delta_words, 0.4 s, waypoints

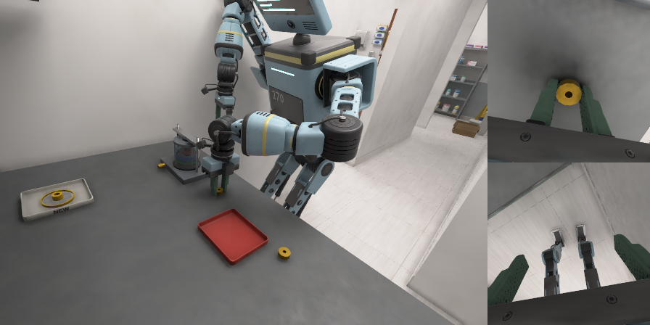R -54 343 1028, 0 100 0, -43 0 91, 110. L -28 446 653, 0 100 -1, 75 0 66, 29. Base. Camera 461, 5 46 89, 99 -12 0

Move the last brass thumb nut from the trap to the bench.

R right 0 L left 1 up 1 tipaway 0 open 13
